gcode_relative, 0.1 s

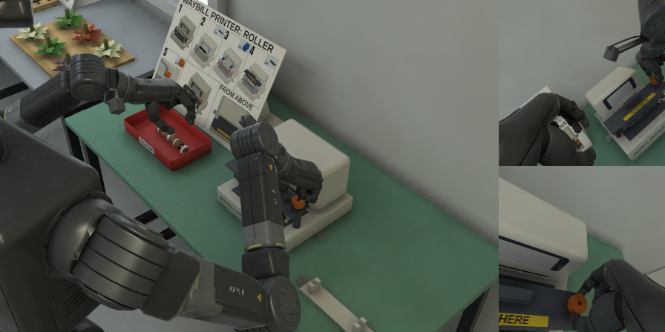R 514 -185 125, 0 0 -100, 81 -59 -1, 13, tips 13 27 124, 16 67 125, 6 44 66, -9 40 59, -21 40 54. L 462 89 242, 25 -24 -94, -83 44 -34, 30, tips 14 -24 124, 24 -69 125, 6 -69 125, -10 -40 66, -22 -39 60. Base. Camera -303 -647 1052, 61 44 -66, 58 -81 -1

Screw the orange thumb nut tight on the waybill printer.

T1 G91 G1 X0.0 Y0.0 Z-0.4 A-0.1 B0.0 C10.5 S13.8
T1 M100 (index) 0.1 1.2 0.1
T2 G91 G1 X0.3 Y0.5 Z-0.2
